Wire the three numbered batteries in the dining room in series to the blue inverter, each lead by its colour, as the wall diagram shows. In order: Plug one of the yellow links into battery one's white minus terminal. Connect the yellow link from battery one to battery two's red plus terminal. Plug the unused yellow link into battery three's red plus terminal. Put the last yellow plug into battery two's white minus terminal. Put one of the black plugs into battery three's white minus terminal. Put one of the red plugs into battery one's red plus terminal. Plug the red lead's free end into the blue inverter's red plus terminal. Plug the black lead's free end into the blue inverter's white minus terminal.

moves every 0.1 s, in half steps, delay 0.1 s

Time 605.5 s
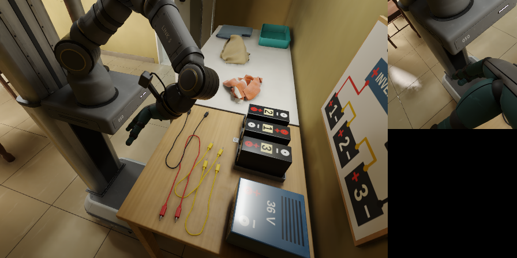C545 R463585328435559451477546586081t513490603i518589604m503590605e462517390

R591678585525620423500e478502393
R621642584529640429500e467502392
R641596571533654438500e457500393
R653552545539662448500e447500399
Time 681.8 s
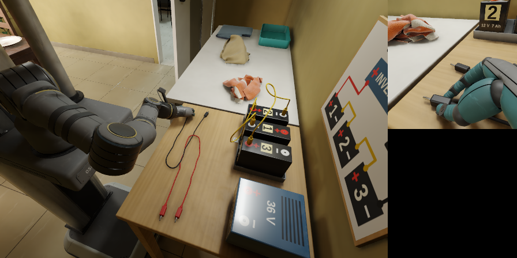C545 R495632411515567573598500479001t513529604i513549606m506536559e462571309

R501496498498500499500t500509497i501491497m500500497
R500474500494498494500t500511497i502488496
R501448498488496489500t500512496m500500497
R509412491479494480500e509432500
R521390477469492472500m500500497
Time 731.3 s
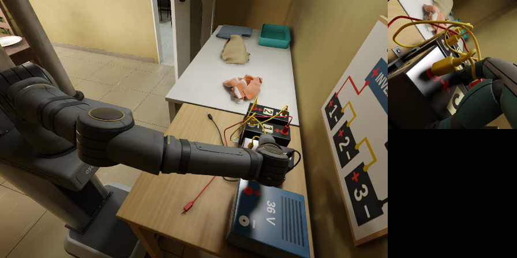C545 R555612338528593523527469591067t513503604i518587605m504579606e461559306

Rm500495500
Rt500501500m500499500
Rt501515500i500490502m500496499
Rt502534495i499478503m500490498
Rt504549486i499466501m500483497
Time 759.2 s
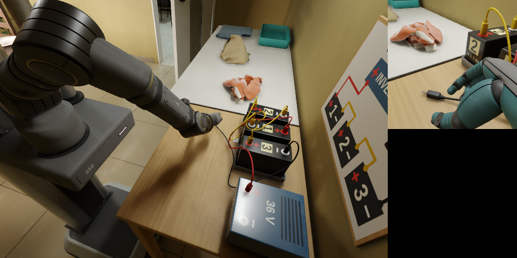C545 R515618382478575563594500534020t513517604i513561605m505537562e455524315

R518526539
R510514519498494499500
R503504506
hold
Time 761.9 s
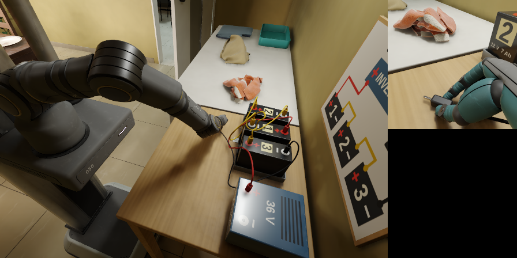C545 R522632394474575560592500540002t513527605i514547605m505537560e467540327

Rt500507498
Rm500500497
hold
hold
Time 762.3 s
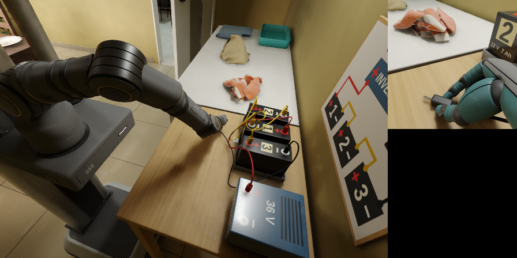C545 R522632394474575560592500540003t513527605i514548606m505537557e467540327

R496476500498500495500t500511497i501489497m500500498
R491450500496500486500t501513496i502487495m500500498e480466469
R482418491489500474500m500500498
R475402475484500462500t501513496i502486495m500500498
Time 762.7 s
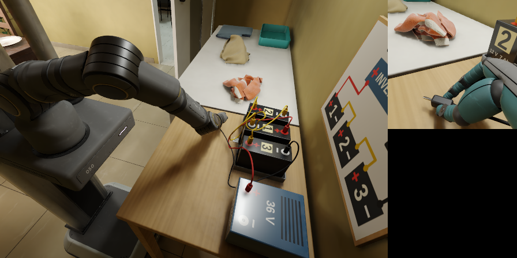C545 R521628395477577559592497540002t513528604i513548606m505537555e466538325

R470408450480498456500i502487495m500501498e436440412
R467426430479496455500t502516495i503484494e435426447
R467442412478494452500t502519493i503482492
R469448393474496446500t503521492i504479491
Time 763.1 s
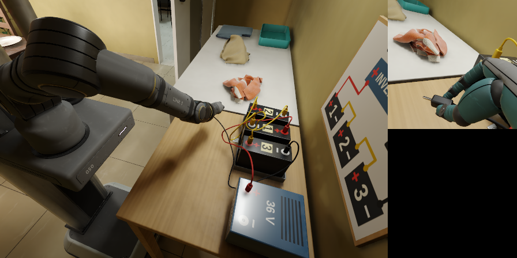C545 R517614387496586550589480542002t513528604i514548606m505538553e456528312

R470448373474496439500t503523490i502476488
R470446360469496434500t505525489i501474486
R474448353467494435500t506526488
R479450351462494439500
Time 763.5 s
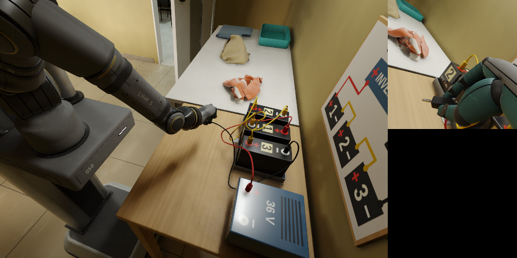C545 R513605366525590537577459548002t511529604i514548606m505538553e444513314

R489456349459492444500t507526488i505473486
R499460348456490452500
R508466348450490458500
R520472347445490466500t505522491i504477489
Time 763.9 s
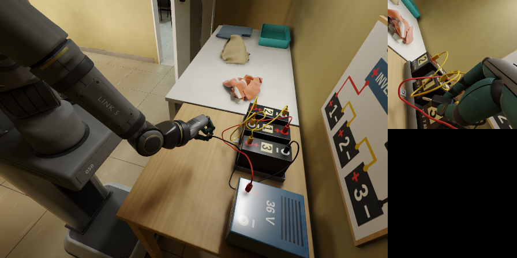C545 R512598341551584518560450562002t513529604i513548606m505538553e433506313

R531478349442492474500t503515495i503484494
R540482352441492480500t501512496i502487495
R545486352439492483500
R549490356438492485500t501515495i502483493
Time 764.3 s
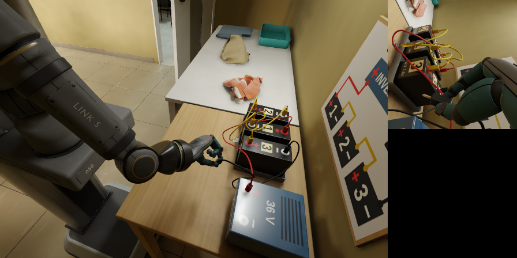C545 R518594313564576492549468581002t515528604i513548606m505538553e430505311

R549500365439494488500t501513496i503486495
R550520393447496490500t501514495i503485494
R546540422457496491500t501517494i503483493
R538548454470498493500t501519493i502480491
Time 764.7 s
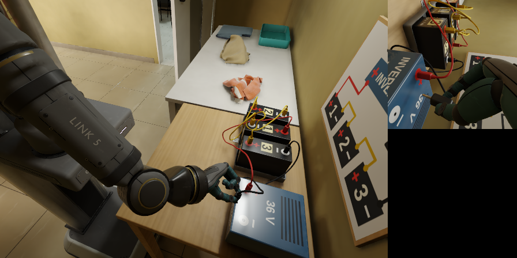C545 R525595295569568473545490589002t515528605i515548606m505538553e432508308

R528542477480498496500t502522491i503478489
R516526491t502524490i504475488
R506512497494500499500t502517494i502483493
Rt501513496i501487495
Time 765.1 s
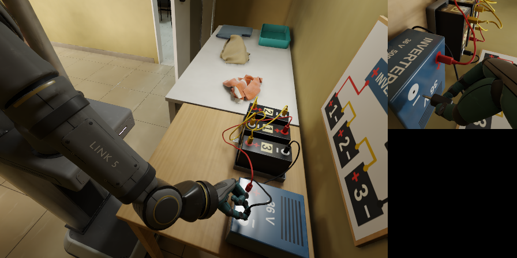C545 R530601290570563467544499590002t514528605i515548606m505538553e437514304

hold
Ri497486494
Rt503513496i501487495
hold
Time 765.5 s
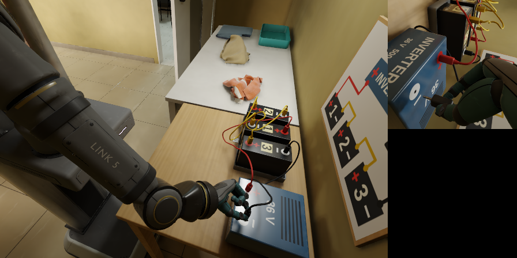C545 R530601290571562466544500590003t513528605i513548606m505538553e437514304

R500502500t503511496i502489496
R500506500503500499500t502510497i502491497
R499510502504500500500t501509497i501492497
Rt500508498
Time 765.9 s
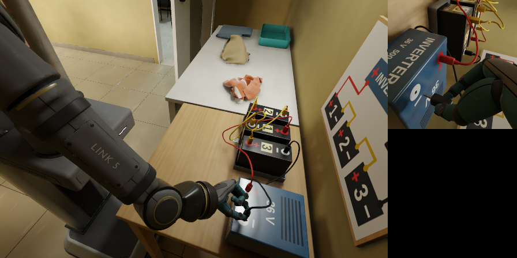C545 R530602290571562466544499590003t515528605i514548606m505538553e437514304

Ri501492498m500499501
Rt500507498i501493498
Rm500499502
Rt500506498
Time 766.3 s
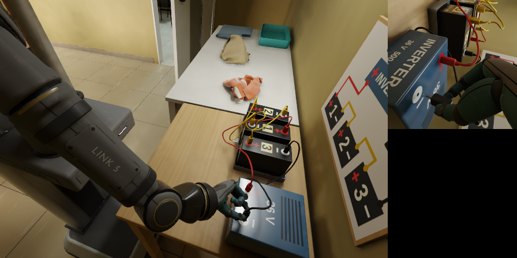C545 R529603290571563467544498590003t515527605i513549606m505537554e437515303

hold
R500504500493500501500m500500501
R500508500486500501500i501494498
R500510500484500501500
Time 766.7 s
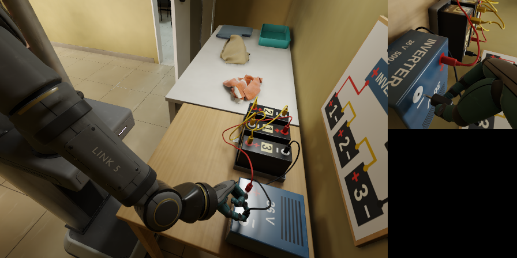C545 R529603290570562466544501590003t515527605i513548606m505537555e438514304

R500508500
R500510500
R501514498
hold
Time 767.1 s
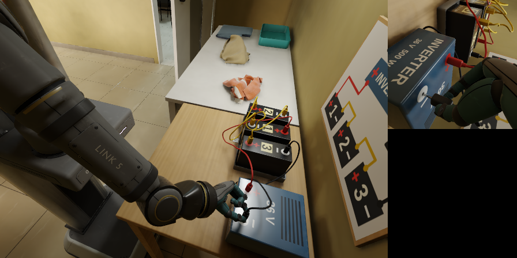C545 R529604290570560463544505590003t515527604i513548606m505537555e438514304

hold
R500502500
hold
hold
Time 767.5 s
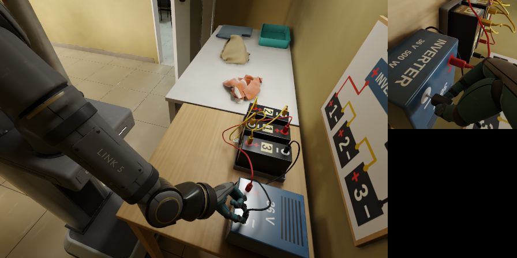C545 R529606290570560463544505590003t514527604i513549606m505537555e438515303

Rt499506499m500500501
R501500498499500502500t499509498i501490497
R501502498500500504500t500513496i502486495m500500499
R502504496
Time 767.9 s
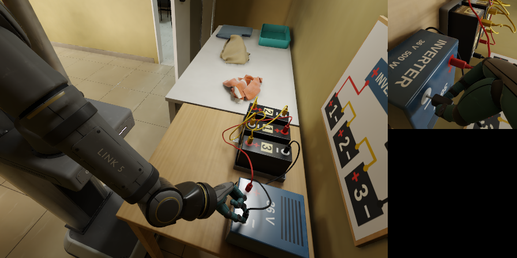C545 R529606290570561463544505590003t514527605i513549606m505537556e438515303

R500510496504500502500t501514496m500500498
R500516496t501516494i503483493m500501498
R498522495505500498500t501518493i504480491
R499526493505500498500t501521492i504478490
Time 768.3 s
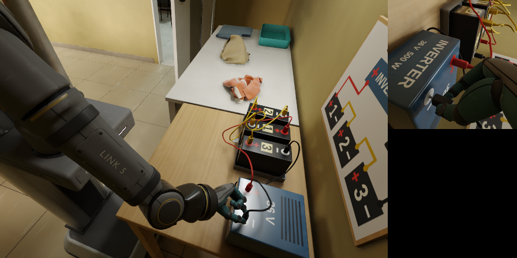C545 R530607290570562464543504590002t513528604i513548606m505538554e439517303

R498528490505502498500t503523490i505476488
R498526490505502498500t504525489i506473486
R495522493t505526488i506472485
R496518495t506524489
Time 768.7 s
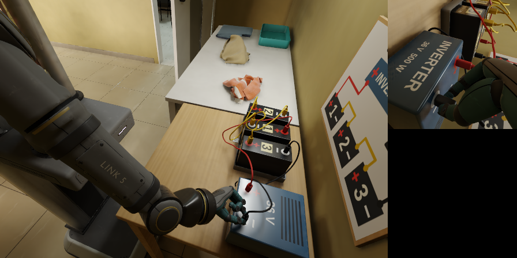C545 R530609290571561465544501590001t511530604i513549606m505538553e440518301

R499508497498500504500t505525489
R500498500494500506500
R502494501492500507500
R502494501492500507500
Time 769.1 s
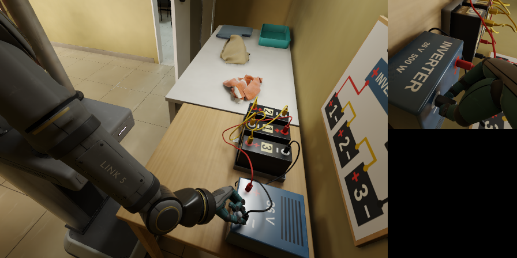C545 R529609290570562465544502590001t510530604i513549606m505538553e440518301

R502496501
Rt503523490i505474487m500500499
Rt502516494i504481492
Rt501512496i503485495
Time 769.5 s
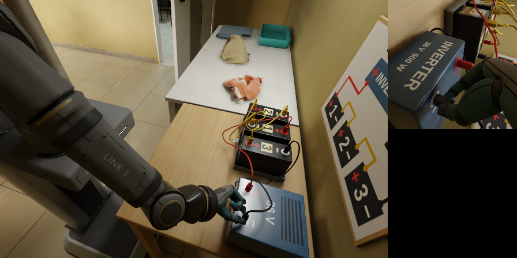C545 R530609290569562463543506590002t512529604i513549606m505538553e440517303

hold
Rt500510497i502488496
R500498500t500504499i500495498
R497498501t499500500i499500500
R497496501t500499500i499501500
R495494502t500499500i499502500
R490488506t500498499i499502499e487490500
R482482509t500495499i499506499m500500501
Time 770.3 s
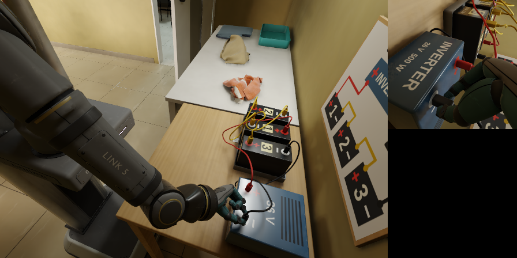C545 R529608291569562463543506590006t512527605i513551606m505538552e439516303

R471468516t501490500i500510499m500499504
R459454521t501489500i500511499m500497505
R447440526t501493501i500508500m500500505
R437430530i500504500m500500505
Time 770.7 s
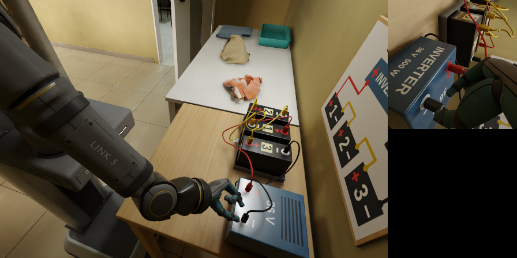C545 R524603293569562463544506590018t512517604i513561605m505536556e433510307

R427422531t500499500m500501505
R420414532500500500500m500500504
R415408532
R413408531
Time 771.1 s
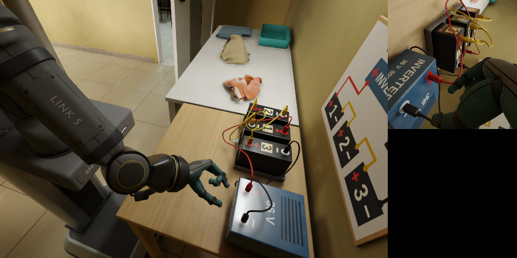C545 R514592298569562463544506590022t513516605i513563605m505537561e425501315

R424420528
R439436522
R461460513
R481480506
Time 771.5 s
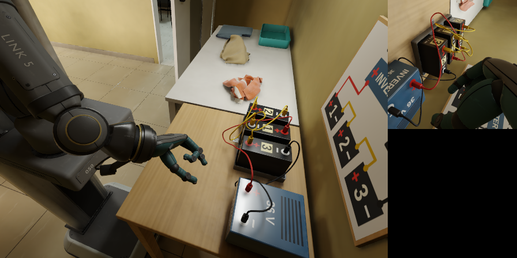C545 R502578303569562462544506590022t513516604i513563605m505537562e413494332

hold
hold
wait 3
R504500497
hold
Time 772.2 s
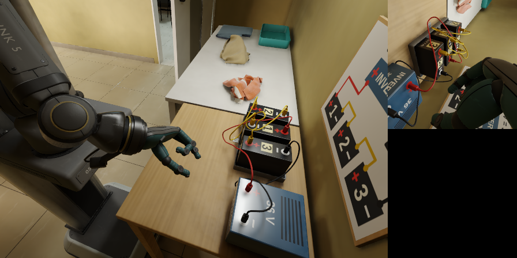C545 R499576304569562463544506590022t513516604i513563605m505537562e411494336

hold
hold
hold
hold
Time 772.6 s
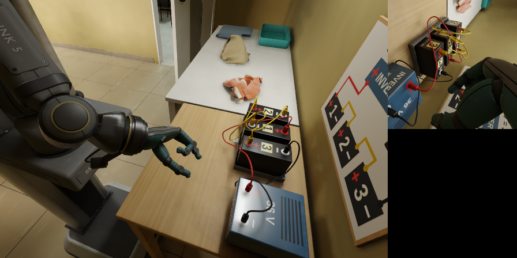C545 R499576304569562463544506590022t513516604i513563605m505537562e411494336

hold
hold
hold
hold
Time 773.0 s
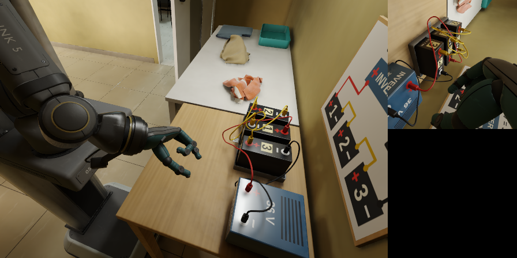C545 R499576304569562463544506590022t513516604i513563605m505537562e411494336

done
